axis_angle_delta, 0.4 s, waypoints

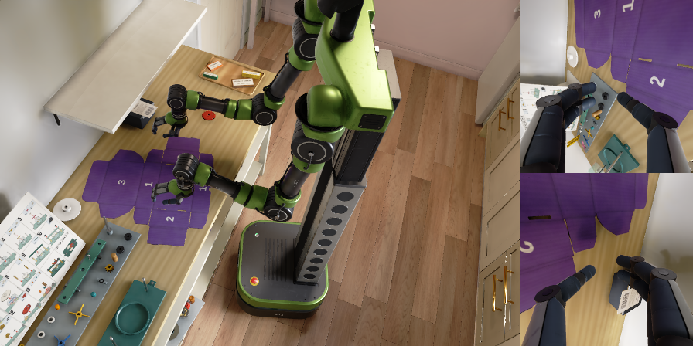R 625 -198 975, 61 0 -79, 79 0 61, 30, tips 0 -24 145, 12 23 147, -12 23 147. L 563 154 1011, 69 0 -73, -73 0 -69, 30, tips 0 24 145, 12 -23 146, -12 -23 146. Base. Camera 286 1043 2434, -5 -59 -80, -99 -4 9

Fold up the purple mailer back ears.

right position: 3.8 -1.4 -7.7; rotation: 0.57 -0.81 -0.13 0.3; gripper: 3.0; thumb: 0.0 0.0 0.0; index: 0.0 0.0 0.0; middle: 0.0 0.0 0.0
left position: 7.9 4.2 -6.0; rotation: 0.00 0.99 0.11 4.3; gripper: 3.0; thumb: 0.0 0.0 0.0; index: 0.0 0.0 0.0; middle: 0.0 0.0 0.0
base: 0.0 0.1 0.0
